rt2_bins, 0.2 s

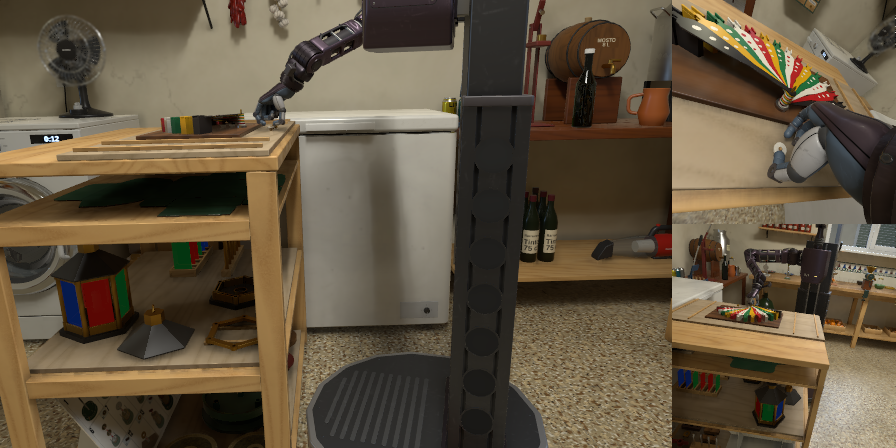R 433 -261 852, 3 17 -98, 99 -16 0, 12, tips 14 22 90, 14 57 91, 5 37 62, -8 34 55, -18 33 50. Base. Camera -64 952 944, 25 -93 -27, -97 -25 -2

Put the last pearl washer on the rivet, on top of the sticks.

0 128 128 125 128 128 128 225 128 128 128 128 125 128 128 128 128 128 128 128 128 128 128 128 128 128
